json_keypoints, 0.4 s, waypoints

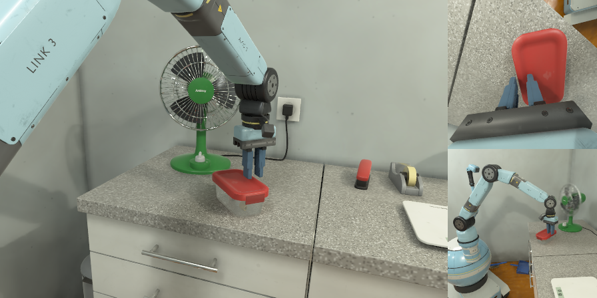R 796 359 956, 3 1 -100, -100 3 -3, 22. Camera 363 -319 1243, 44 86 -27, 89 -44 4
{"arm": {"points": [791.8, 357.8, 1076.0, 816.8, 358.5, 956.8, 775.0, 360.0, 955.4]}}

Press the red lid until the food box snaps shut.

{"arm": {"points": [755.8, 361.4, 1072.6, 778.0, 360.9, 952.8, 736.2, 362.3, 952.3]}}
